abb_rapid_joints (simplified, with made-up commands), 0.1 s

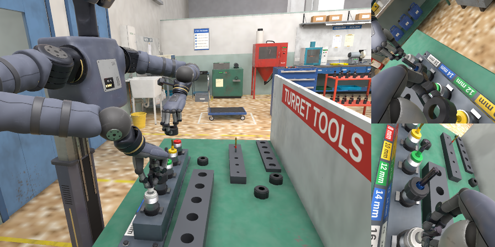R joints 53 84 -73 121 103 -45 -46, 383 -279 156, 0 0 -100, 34 94 0, 7, tips 15 34 124, 24 56 126, 5 55 125, -10 43 56, -22 42 51. L joints 73 41 -83 125 88 -58 -20, 345 17 207, 0 -1 -100, 17 98 -1, 42, tips 15 -13 124, 23 -71 125, 5 -70 126, -10 -43 56, -22 -42 51. Torso joints 812. Base. Camera 646 -811 494, -27 92 -29, 96 27 -4
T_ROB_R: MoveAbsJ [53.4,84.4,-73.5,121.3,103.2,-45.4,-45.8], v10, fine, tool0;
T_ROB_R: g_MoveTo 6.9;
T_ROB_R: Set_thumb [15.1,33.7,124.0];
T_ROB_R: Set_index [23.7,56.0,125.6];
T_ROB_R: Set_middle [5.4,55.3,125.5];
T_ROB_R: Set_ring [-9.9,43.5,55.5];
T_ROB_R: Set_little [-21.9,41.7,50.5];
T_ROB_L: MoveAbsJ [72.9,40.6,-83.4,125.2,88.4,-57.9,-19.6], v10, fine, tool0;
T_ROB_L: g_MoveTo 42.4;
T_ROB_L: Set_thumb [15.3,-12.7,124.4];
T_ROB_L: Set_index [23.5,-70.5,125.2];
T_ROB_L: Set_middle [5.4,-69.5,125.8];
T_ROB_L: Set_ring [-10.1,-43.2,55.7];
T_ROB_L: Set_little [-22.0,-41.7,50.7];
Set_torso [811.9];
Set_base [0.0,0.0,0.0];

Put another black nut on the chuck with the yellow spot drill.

T_ROB_R: MoveAbsJ [53.4,84.4,-73.4,121.3,103.1,-45.4,-45.7], v10, fine, tool0;
T_ROB_R: g_MoveTo 0.0;
T_ROB_R: Set_thumb [15.7,48.7,119.1];
T_ROB_R: Set_index [21.8,47.6,122.6];
T_ROB_R: Set_middle [6.2,48.0,122.1];
T_ROB_R: Set_ring [-10.0,42.9,55.7];
T_ROB_R: Set_little [-21.4,41.3,50.9];
T_ROB_L: MoveAbsJ [72.7,40.4,-83.5,125.1,88.1,-57.8,-19.5], v10, fine, tool0;
T_ROB_L: g_MoveTo 27.4;
T_ROB_L: Set_thumb [16.3,-34.9,121.3];
T_ROB_L: Set_index [22.2,-60.3,122.6];
T_ROB_L: Set_middle [5.4,-58.5,122.2];
T_ROB_L: Set_ring [-10.3,-43.5,55.5];
T_ROB_L: Set_little [-21.3,-40.9,51.3];
